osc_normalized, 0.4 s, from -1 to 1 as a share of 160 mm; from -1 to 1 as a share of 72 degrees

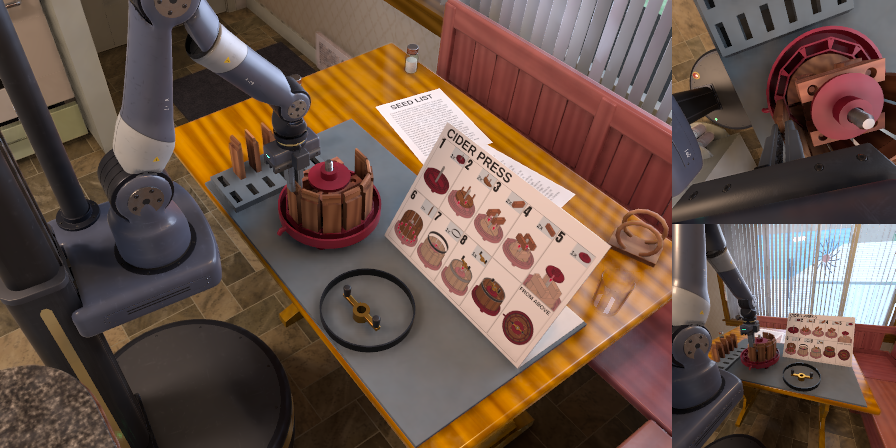R 377 8 912, 0 -1 -100, 100 10 0, 7. Base. Camera -15 -916 1862, 32 60 -73, 88 -48 0

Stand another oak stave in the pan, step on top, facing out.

[0.000, -0.001, -0.008, -0.001, 0.002, 0.000, 0.61, 0.000, 0.000, 0.000]
